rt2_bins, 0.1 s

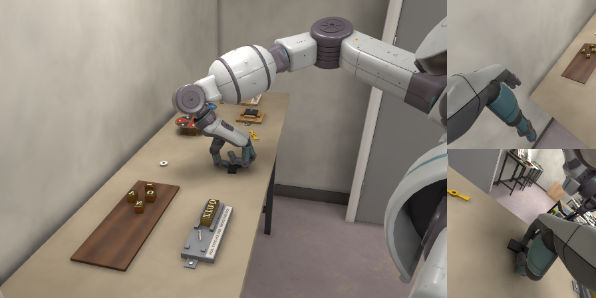R 681 -53 -1, -3 -2 -100, -86 -50 3, 9, tips 25 36 133, 27 76 135, 9 54 89. L 541 649 266, 0 0 -100, -100 0 0, 119, tips 21 14 152, 30 -130 154, 6 -130 154. Camera 152 637 519, 56 -68 -46, -77 -63 -1

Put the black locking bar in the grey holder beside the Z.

0 128 128 128 128 128 128 255 128 128 128 128 128 128 128 128 127 128 128 128 128 128 128 0 128 128 128 128 128 128 128 128 128
